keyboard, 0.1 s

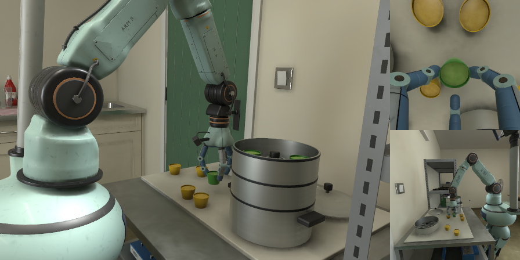R 79 313 898, 0 100 0, -18 0 98, 54, tips 0 -33 146, 25 17 148, -36 21 147. Base. Camera 394, 1 19 98, 100 -3 0

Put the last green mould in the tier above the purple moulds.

> d8 r20 s8 q1 x15
